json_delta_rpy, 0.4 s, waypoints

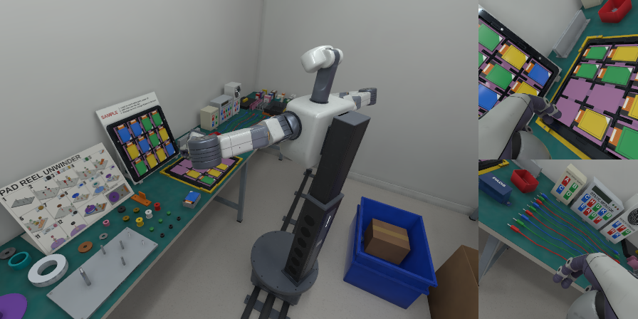R 444 -380 171, 0 0 -100, 94 34 0, 64, tips 15 7 125, 24 86 126, 7 86 125, -10 40 66, -21 39 60. L 442 413 157, 0 0 -100, -99 14 0, 80, tips 15 -1 124, 24 -95 126, 6 -96 125, -10 -40 67, -22 -39 60. Base. Camera -465 890 854, 62 -55 -55, -63 -77 6

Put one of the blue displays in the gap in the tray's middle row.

{"right": {"position": {"x": -0.4, "y": 0.2, "z": 0.2}, "thumb": {"thumb_x": -0.3, "thumb_y": -0.5, "thumb_z": 0.1}, "index": {"index_x": 0.0, "index_y": 0.2, "index_z": 0.0}, "middle": {"middle_x": 0.0, "middle_y": 0.2, "middle_z": 0.0}, "ring": {"ring_x": -0.1, "ring_y": 0.2, "ring_z": -0.8}, "little": {"little_x": 0.3, "little_y": -0.1, "little_z": 0.0}}, "left": {"position": {"x": -81.8, "y": 53.8, "z": -66.3}, "rotation": {"roll": 0.5, "pitch": 0.0, "yaw": 30.0}, "grip": 0.72, "thumb": {"thumb_x": -0.1, "thumb_y": -3.5, "thumb_z": -0.5}, "index": {"index_x": 0.0, "index_y": 6.2, "index_z": -0.3}, "middle": {"middle_x": 0.0, "middle_y": 7.8, "middle_z": 0.0}, "ring": {"ring_x": 0.0, "ring_y": 0.0, "ring_z": -0.2}, "little": {"little_x": 0.2, "little_y": -0.1, "little_z": 0.1}}, "base": {"forward": -0.1, "left": 0.2, "turn_left": 0.0}}
